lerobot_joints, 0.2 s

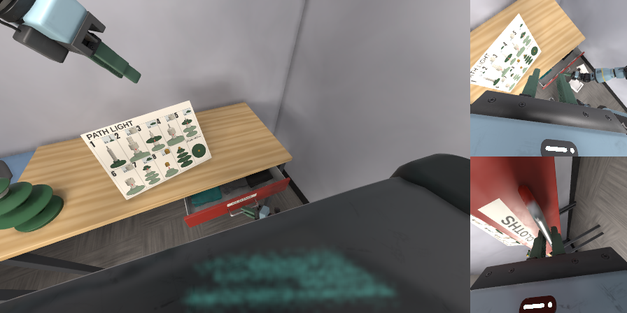R joints 38 40 -98 77 -103 -39 76, 371 -153 703, 71 64 -28, -34 -4 -94, 12. L joints 108 33 -58 104 -89 93 26, 453 83 1319, 39 -41 -83, -73 -68 -1, 35. Torso joints 511. Base. Head -17 49. Camera 94 -23 1434, 63 -19 -75, -29 -96 0
{"right_j1.pos": 37.6, "right_j2.pos": 40.5, "right_j3.pos": -98.3, "right_j4.pos": 77.4, "right_j5.pos": -103.4, "right_j6.pos": -38.8, "right_j7.pos": 76.5, "right_grip.pos": 11, "left_j1.pos": 107.8, "left_j2.pos": 32.6, "left_j3.pos": -57.8, "left_j4.pos": 103.9, "left_j5.pos": -89.1, "left_j6.pos": 93.2, "left_j7.pos": 26.3, "left_grip.pos": 31, "t1.pos": 511.2, "forward.pos": 0.0, "left.pos": 0.0, "turn_left.pos": 0.0, "pan.pos": -17.1, "tilt.pos": 48.7}

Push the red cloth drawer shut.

{"right_j1.pos": 39.6, "right_j2.pos": 38.6, "right_j3.pos": -98.2, "right_j4.pos": 74.3, "right_j5.pos": -103.7, "right_j6.pos": -37.2, "right_j7.pos": 78.4, "right_grip.pos": 0, "left_j1.pos": 107.7, "left_j2.pos": 32.5, "left_j3.pos": -57.8, "left_j4.pos": 103.7, "left_j5.pos": -89.1, "left_j6.pos": 93.1, "left_j7.pos": 26.1, "left_grip.pos": 31, "t1.pos": 511.3, "forward.pos": 0.0, "left.pos": 0.0, "turn_left.pos": 0.0, "pan.pos": -17.0, "tilt.pos": 48.5}
